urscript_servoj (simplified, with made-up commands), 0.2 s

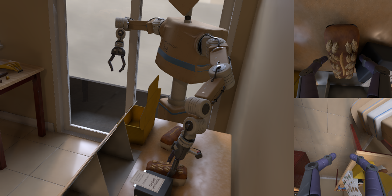R joints 72 65 -64 133 -79 -4 11, 337 -261 1049, 23 33 -91, -82 57 0, 35, tips 0 -26 146, 0 25 147. L joints 77 60 -105 46 -52 26 -41, 431 574 912, 25 -18 -95, 57 82 0, 83, tips 0 50 146, 0 -49 147. Torso joints 607. Base. Camera 957 1262 1628, -45 -79 -42, -88 46 8
right: servoj([1.2574, 1.1306, -1.1117, 2.3269, -1.3729, -0.0654, 0.1937])
right: rq_move(184)
right: set_thumb([0.000, -0.026, 0.146])
right: set_index([0.000, 0.025, 0.147])
left: servoj([1.3485, 1.0457, -1.8368, 0.7945, -0.9062, 0.4538, -0.7128])
left: rq_move(87)
left: set_thumb([0.000, 0.050, 0.146])
left: set_index([0.000, -0.049, 0.147])
set_torso([0.607])
set_base([0.000, 0.000, 0.0000])

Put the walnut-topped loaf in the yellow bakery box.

right: rq_move(183)
right: set_index([0.000, 0.026, 0.147])
left: servoj([1.3118, 1.0111, -1.8367, 0.7503, -0.8728, 0.4680, -0.7062])
left: set_index([0.000, -0.050, 0.147])
set_base([0.000, 0.000, -0.0007])
